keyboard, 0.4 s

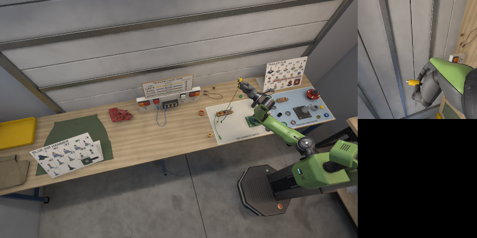R 373 943 753, -87 -43 24, -4 54 84, 3, tips 17 34 106, 18 58 108, 6 46 62, -10 43 56. Base. Camera 1600, 0 89 46, 100 0 0

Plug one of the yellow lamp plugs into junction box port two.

> r2 j1 x3 thumb 1 8 -5 index 1 -7 -4
